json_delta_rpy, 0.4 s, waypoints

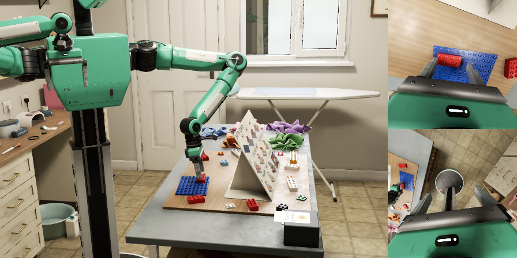R 403 -130 1348, 0 0 -100, 0 -100 0, 110. L 316 393 901, 9 15 -99, 86 -52 0, 74. Base. Camera 1979 -308 1604, -89 36 -27, 39 92 -3

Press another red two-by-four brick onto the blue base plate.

{"right": {"position": {"x": 1.3, "y": -0.5, "z": -0.6}, "rotation": {"roll": 0.1, "pitch": 0.0, "yaw": 0.0}}, "left": {"position": {"x": 123.2, "y": -83.3, "z": 47.5}, "rotation": {"roll": -6.1, "pitch": 4.1, "yaw": -26.6}}}
